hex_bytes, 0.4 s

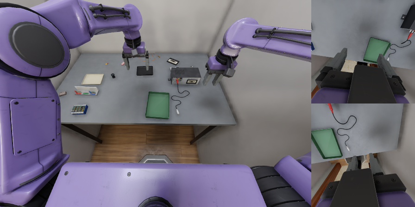R 263 369 358, 0 100 0, 100 0 -1, 36. L -97 368 471, 0 100 0, 100 0 -1, 94. Camera 611, 0 84 54, 100 0 0

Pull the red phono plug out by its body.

B175D99A48008008009CB8034D47FC800800800000
